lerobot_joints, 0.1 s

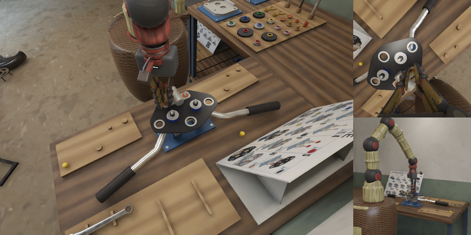R joints 13 -4 35 111 0 38 -154, 445 -95 990, 0 0 -100, -62 -78 0, 14. Torso joints 245. Camera 807 -196 1422, -54 20 -82, 43 90 -7
{"j1.pos": 12.9, "j2.pos": -3.9, "j3.pos": 35.0, "j4.pos": 110.8, "j5.pos": -0.3, "j6.pos": 38.1, "j7.pos": -154.3, "grip.pos": 10, "t1.pos": 244.9}

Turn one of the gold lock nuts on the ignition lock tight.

{"j1.pos": 13.0, "j2.pos": -3.9, "j3.pos": 34.9, "j4.pos": 110.8, "j5.pos": -0.1, "j6.pos": 38.3, "j7.pos": -147.7, "grip.pos": 6, "t1.pos": 244.9}
